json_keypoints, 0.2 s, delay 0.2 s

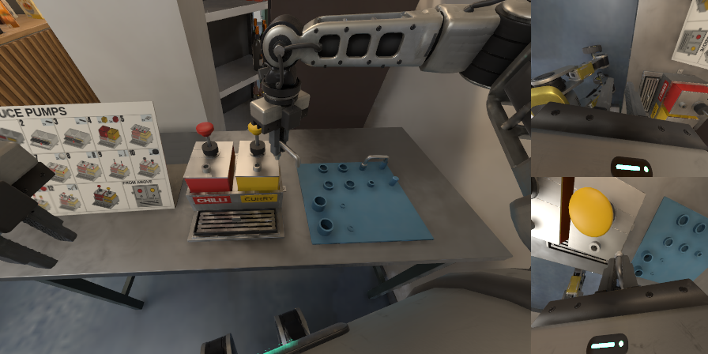R 442 -155 969, -1 -1 -100, 31 -95 0, 11. L 280 200 1031, 0 0 -100, 92 -38 0, 22. Base. Head -17 49. Camera 115 -23 1266, 63 -19 -75, -29 -96 0
{"right": {"points": [443.8, -154.6, 1088.7, 437.7, -140.7, 968.7, 447.3, -170.2, 968.8]}, "left": {"points": [280.3, 199.7, 1151.4, 299.7, 191.4, 1031.4, 260.8, 207.6, 1031.4]}, "base": [0.0, 0.0, 0.000], "head": [-0.299, 0.851]}

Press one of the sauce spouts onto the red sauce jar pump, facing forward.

{"right": {"points": [458.3, -47.6, 1114.6, 458.1, -38.3, 994.5, 457.3, -58.3, 994.6]}, "left": {"points": [280.3, 199.9, 1151.2, 299.6, 191.5, 1031.2, 260.7, 207.7, 1031.2]}}
